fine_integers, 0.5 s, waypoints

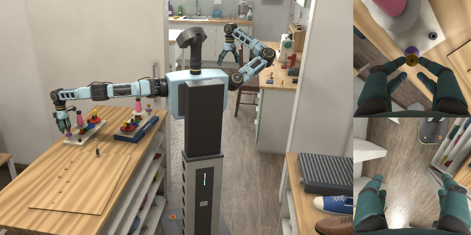R 392 -329 397, 0 0 -100, 0 100 0, 112, tips 19 -66 131, 19 66 131, -19 66 131, -19 -66 131. L 258 747 99, 0 0 -100, -90 -44 0, 22, tips 18 19 131, 19 -19 131, -19 -19 131, -19 18 131. Base. Camera -1524 480 979, 88 -21 -43, -23 -97 -1
39187,-32881,39687,0,-31396,27,11170,1856,-6587,13115,1857,6571,13121,-1857,6571,13121,-1857,-6572,13121,25799,74729,9907,-26684,16559,5,2171,1837,1853,13144,1857,-1938,13146,-1857,-1853,13097,-1857,1842,13090,0,0,0

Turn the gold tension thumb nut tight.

39175,-32914,39686,4,-31407,5,11170,1856,-6583,13116,1857,6567,13123,-1857,6567,13122,-1857,-6567,13123,26568,74879,9956,-22647,21797,18,363,1837,191,12526,1857,502,12117,-1857,300,12175,-1857,-311,12167,0,-2,0
